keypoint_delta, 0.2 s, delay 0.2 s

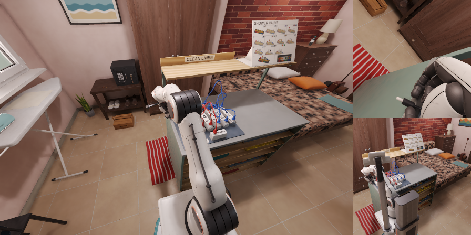R -77 687 754, 34 93 -12, -26 22 94, 11, tips 24 44 155, 25 90 156, 9 61 105, -14 57 94, -30 55 85. Base. Head -15 43. Camera 1542, 0 68 73, 100 0 0

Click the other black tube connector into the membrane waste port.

R504509499500499496498501504t500500500i500500500m500500500r500500499l500500500
